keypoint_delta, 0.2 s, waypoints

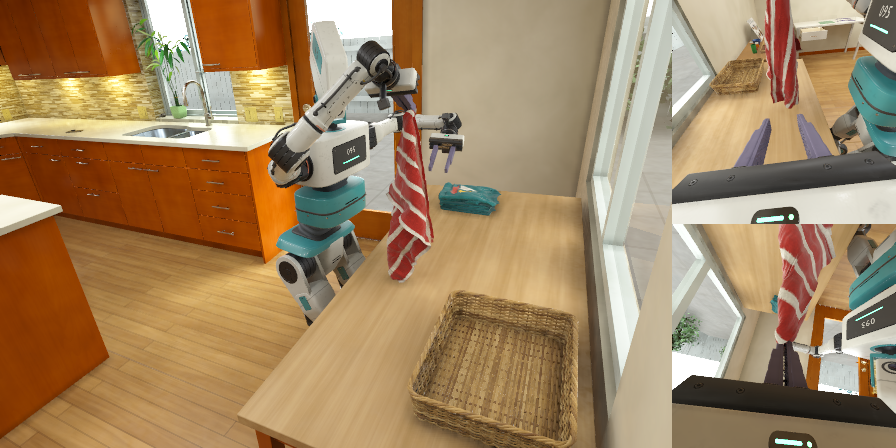R 194 210 1200, 44 57 69, -87 8 48, 3. L 354 498 1517, -38 48 -79, -91 -5 41, 49. Base. Camera 1558, -3 42 91, 100 8 0

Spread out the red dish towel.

R499475511512481507505483512 L503511509495478491495476490 B500500500
